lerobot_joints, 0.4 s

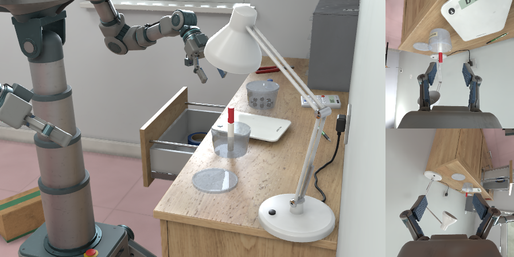R joints -31 36 46 123 87 -79 117, 318 -426 458, 57 48 -67, -76 62 -20, 96. L joints -3 31 -6 123 48 -64 158, 451 200 402, 59 -49 -64, 68 73 7, 58. Torso joints 475. Camera 833 -1141 848, -29 86 -41, 95 31 -2
{"right_j1.pos": -31.4, "right_j2.pos": 36.1, "right_j3.pos": 45.9, "right_j4.pos": 123.0, "right_j5.pos": 87.1, "right_j6.pos": -78.9, "right_j7.pos": 117.5, "right_grip.pos": 100, "left_j1.pos": -2.7, "left_j2.pos": 31.4, "left_j3.pos": -5.9, "left_j4.pos": 123.4, "left_j5.pos": 47.6, "left_j6.pos": -64.4, "left_j7.pos": 157.5, "left_grip.pos": 61, "t1.pos": 475.3}

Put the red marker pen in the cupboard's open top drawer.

{"right_j1.pos": -31.4, "right_j2.pos": 36.1, "right_j3.pos": 46.0, "right_j4.pos": 123.1, "right_j5.pos": 87.2, "right_j6.pos": -78.9, "right_j7.pos": 117.4, "right_grip.pos": 100, "left_j1.pos": 3.2, "left_j2.pos": 13.9, "left_j3.pos": -9.8, "left_j4.pos": 114.4, "left_j5.pos": 35.8, "left_j6.pos": -69.8, "left_j7.pos": 154.2, "left_grip.pos": 61, "t1.pos": 475.3}
